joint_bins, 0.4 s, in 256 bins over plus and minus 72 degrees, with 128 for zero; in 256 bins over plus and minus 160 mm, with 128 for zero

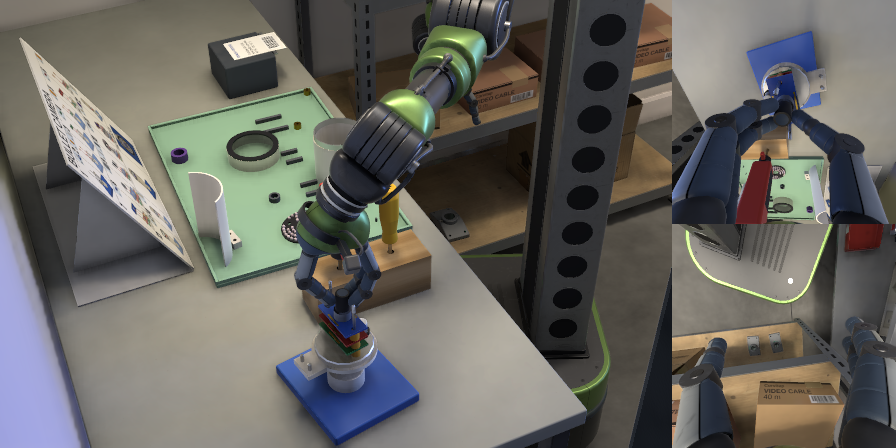R joints 20 -11 38 -22 -58 -30, 116 -245 656, 6 15 -99, 91 40 12, 126, tips 0 -75 146, 12 74 147, -12 74 147. L joints 68 24 74 31 -77 124, 342 729 1040, -4 -1 -100, 97 23 -5, 13, tips 0 16 145, 12 -14 147, -12 -13 146. Torso joints 839. Base. Camera 298 1639 1902, 4 -77 -63, -100 -1 -4

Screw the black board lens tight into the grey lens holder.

129 128 128 128 128 128 255 128 128 128 128 128 128 128 128 128 124 122 138 108 149 175 44 128 132 128 128 123 128 128 124 128 128 128 128 128
